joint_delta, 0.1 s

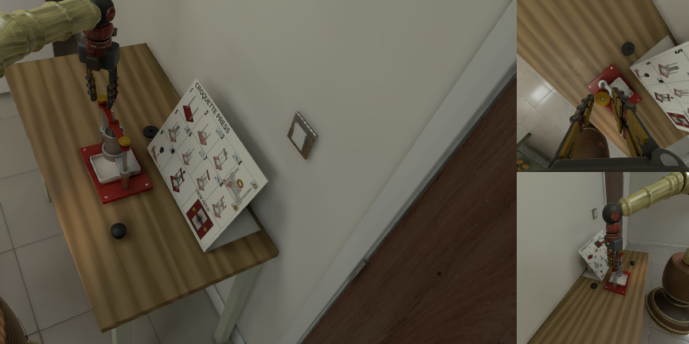R joints -30 24 17 64 0 75 167, 620 348 1012, 0 0 -100, 68 -73 0, 38. Torso joints 82. Base. Camera 203 -582 1944, 52 40 -75, 77 -61 20

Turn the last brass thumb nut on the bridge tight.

R500498501502500497472500 B500500500
